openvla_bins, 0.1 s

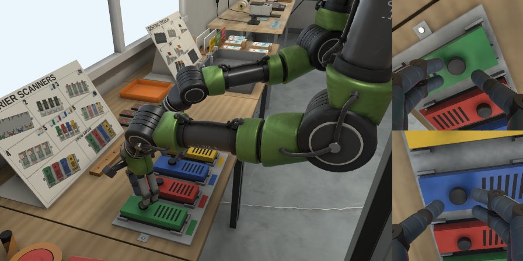R -73 65 948, 2 86 51, 94 16 -30, 31, tips 0 -24 146, 12 24 147, -12 24 147. L -134 162 795, 2 86 50, -60 -39 69, 31, tips 0 25 145, 12 -24 146, -12 -24 146. Base. Camera 623, 0 -86 -52

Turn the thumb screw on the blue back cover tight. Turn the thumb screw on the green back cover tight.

128 131 130 128 128 127 62 128 128 128 128 128 128 128 128 128 128 131 130 128 128 128 62 128 128 128 128 128 128 128 128 128 128 128 128
